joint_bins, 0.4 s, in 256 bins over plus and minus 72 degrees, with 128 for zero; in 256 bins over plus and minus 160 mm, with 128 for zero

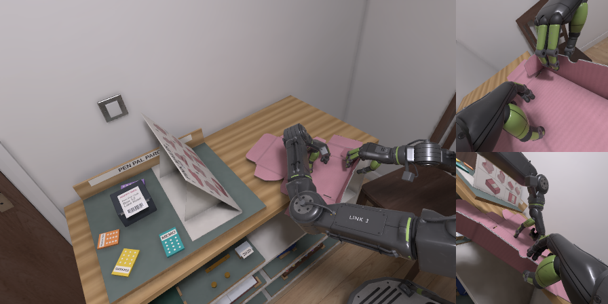R joints 25 24 -52 131 -3 -74 39, 432 -10 51, 42 16 -89, 81 38 45, 28, tips 15 25 125, 23 68 126, 6 68 125, -10 40 66, -21 39 60. L joints 65 23 -62 68 93 -73 -48, 543 56 18, -6 -2 -100, -11 99 -1, 62, tips 15 -9 125, 23 -85 125, 6 -86 125, -10 -40 66, -22 -40 59. Torso joints 385. Base. Camera 29 669 785, 68 -32 -66, -51 -85 -12

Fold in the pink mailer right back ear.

134 124 129 127 138 116 125 35 128 135 128 128 120 128 128 122 128 128 128 128 128 128 128 128 128 128 128 128 128 128 162 128 128 128 128 128 128 128 129 128 128 128 128 128 128 128 128 128 128 128
